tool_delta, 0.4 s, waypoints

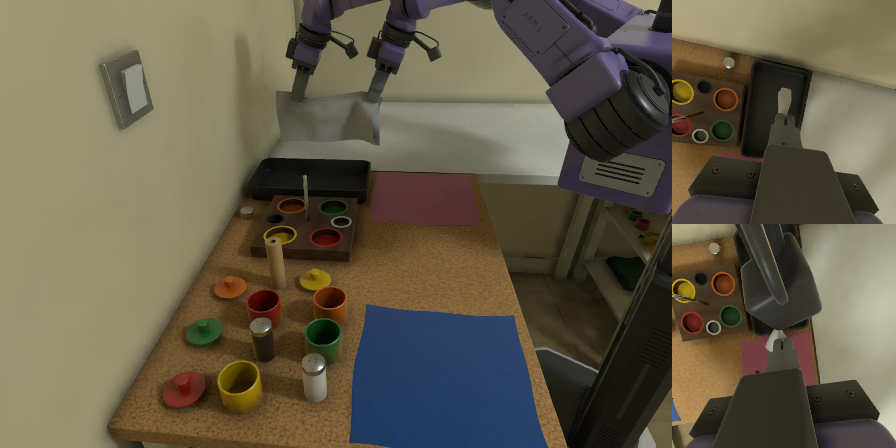R 78 290 976, -33 94 12, 11 -8 99, 2. L -97 290 995, -33 94 12, 12 -9 99, 2. Base. Camera 532, -1 55 84, 100 3 0

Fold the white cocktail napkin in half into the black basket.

R498499497500500500501 L499499498500500500501 B500500500
